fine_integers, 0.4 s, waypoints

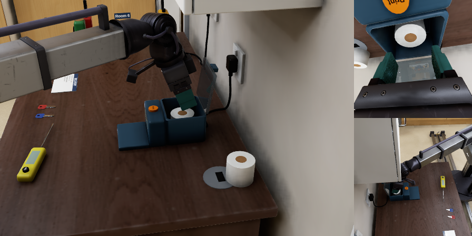R 738 372 106, 33 1 -94, -1 100 0, 65. Camera 585 -468 564, 13 84 -52, 99 -16 -1
73751,37235,10555,-110,28051,76,6497

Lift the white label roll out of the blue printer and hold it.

72479,37203,9512,-151,31240,-3,6497
